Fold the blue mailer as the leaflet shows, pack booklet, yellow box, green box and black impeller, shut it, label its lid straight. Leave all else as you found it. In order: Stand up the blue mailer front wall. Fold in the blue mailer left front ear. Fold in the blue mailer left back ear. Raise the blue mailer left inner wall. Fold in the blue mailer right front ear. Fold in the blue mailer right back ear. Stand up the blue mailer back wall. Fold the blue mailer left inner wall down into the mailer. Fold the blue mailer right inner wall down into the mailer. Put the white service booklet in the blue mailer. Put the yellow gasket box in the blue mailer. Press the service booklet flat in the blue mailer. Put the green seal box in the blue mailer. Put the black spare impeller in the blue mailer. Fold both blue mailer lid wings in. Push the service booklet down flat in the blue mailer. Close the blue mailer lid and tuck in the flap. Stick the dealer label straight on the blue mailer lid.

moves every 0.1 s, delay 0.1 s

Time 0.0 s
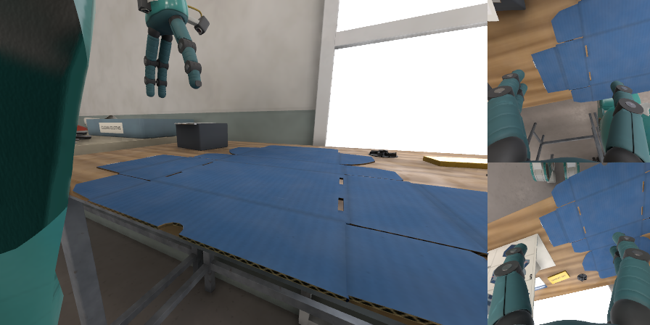C513 R535463292500600500428500569126t500425646i512574647m488574647e589422243 L467484340500600501572500430126t500575645i512426647m488426647e398447323 E544512

hold
R500498500e501503503 L500498500
R500492500e501505507 L500492500e502504505
R499485500e501503509 L500485500e503503508
R499479500e499498509 L500479500e503496508
R499474499501500499500e497492507 L500475500501500500500e504490506
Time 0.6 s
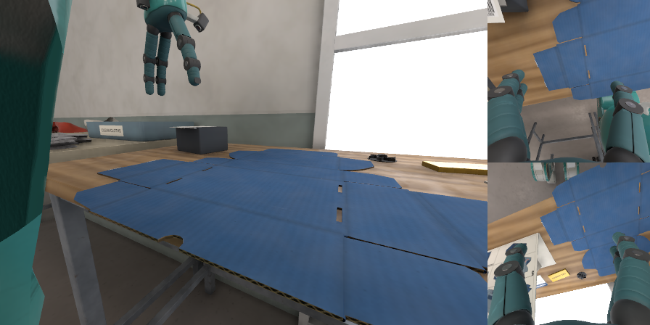C513 R534462291500600500428500569126t500425646i512574647m488574647e588428246 L467483340501600501572500430126t500575645i512426647m488426647e399452325 E544512

R500475499e496490505 L500475500e504488505
R500478500e497489503 L500478499500500500500e503487504
R500480500e497487502 L500480500e501484502
R500480500e497486501 L500480500e501482501
R500482500e497486501 L500481500e500483500
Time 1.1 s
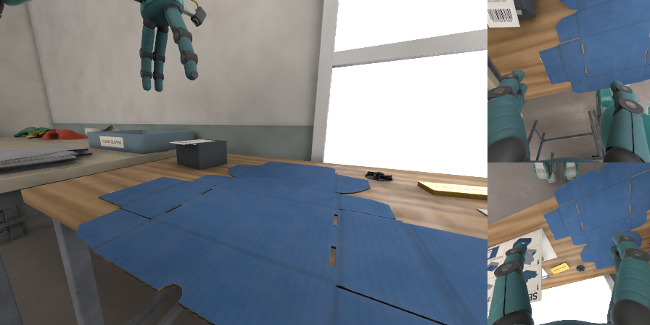C513 R533460290500600501428500569126t500425646i512574647m488574647e586432247 L466481339501600501572500430126t500575645i512426647m488426647e399455326 E544512

R500482500e497486501 L500481500e500483500
R500480500e496485500 L500480500e500482500
R500481500e496486500 L500482500e500483500
R500484500e497488500 L500484500e499483499
R500484500e497488500 L500484500e499483499
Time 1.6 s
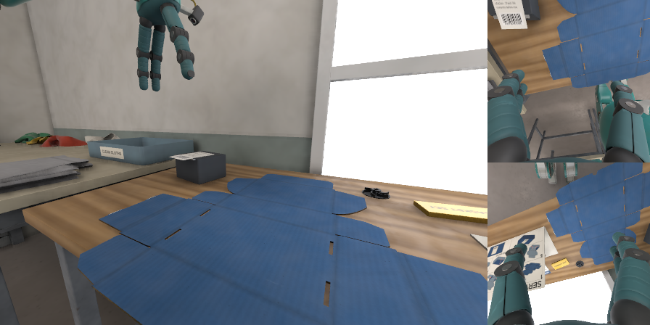C513 R532460289500600501428500569126t500425646i512574647m488574647e583435246 L465481338501600501572500430126t500575645i512426647m488426647e398455325 E544512

R500485500e497489500 L500485500e499482499
R501489501e498490498 L501488501e498480498
R501497501499500501500e500493498 L501496501
R501502501e501501498 L501501500499500501500
L500502500e502504503
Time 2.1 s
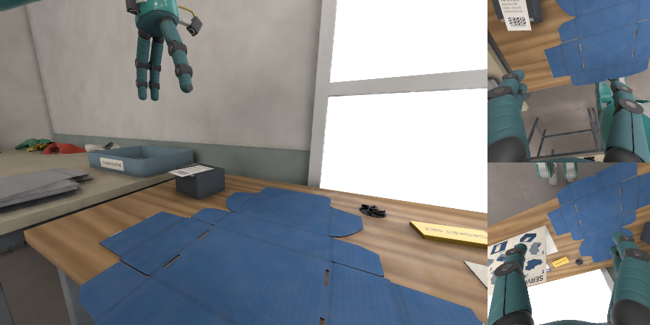C513 R532466289499600500428500569126t500425646i512574647m488574647e582441244 L465487337500600501572501431126t500575645i512426647m488426647e397457323 E544512

Le501504502
hold
hold
B496503505
B485508516
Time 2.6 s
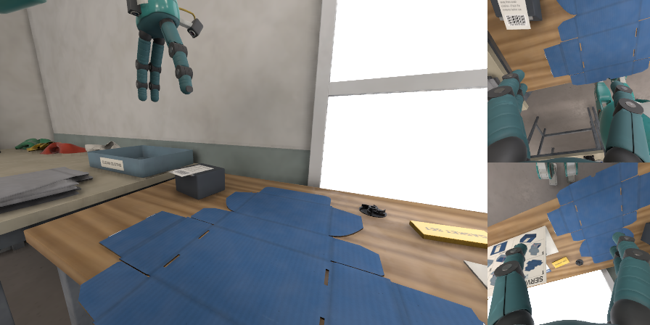C513 R532466289499600500428499569126t500425646i512574647m488574647e581441244 L465486337500600501572501431126t500575645i512426647m488426647e397457324 E544512

B472515529
B461521541
B452525550
B448527554
B448527554
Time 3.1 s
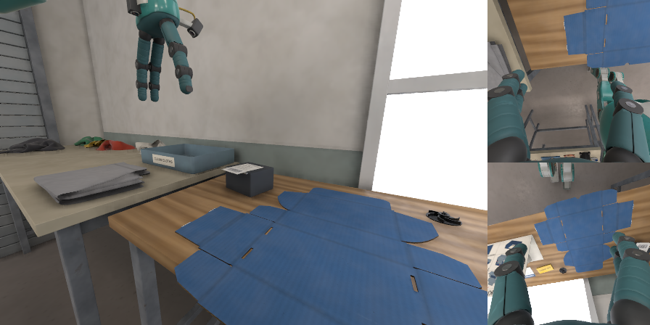C513 R532466289499600500428500569126t500425646i512574647m488574647e582441244 L464486337500600500572500431126t500575645i512426647m488426647e397458324 E544512

B452525551
B459521544
B470516532
B483510519
hold
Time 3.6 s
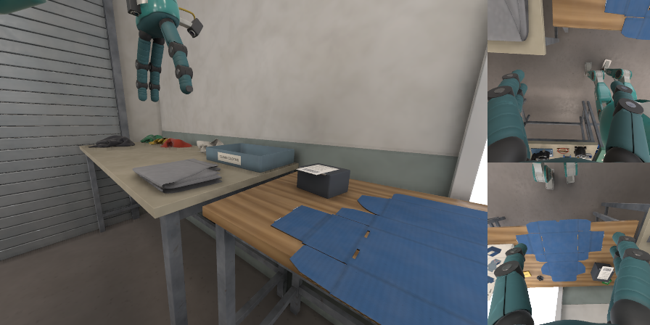C512 R532465289500600500428500569126t500425646i512574647m488574647e583441245 L464486337501600501572500431126t500575645i512426647m488426647e398458324 E544512

hold
hold
hold
hold
hold
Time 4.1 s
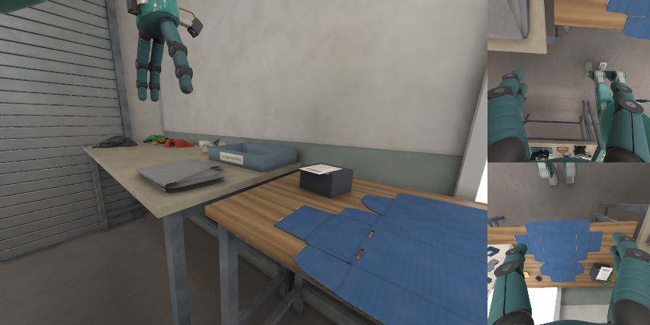C513 R532465289499600500428500569126t500425646i512574647m488574647e582441244 L464486337500600501572500431126t500575645i512426647m488426647e397458324 E544512

hold
hold
hold
hold
E487504
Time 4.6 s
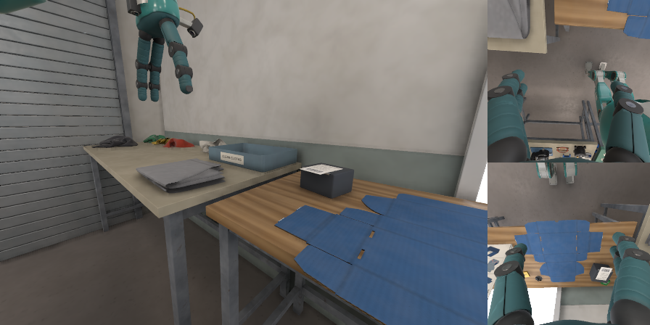C513 R532466289499600500428500569126t500425646i512574647m488574647e582441244 L464486337500600501572500431126t500575645i512426647m488426647e397458324 E544512

E460512
E426522
R500500500 E396531
E378536
E378536
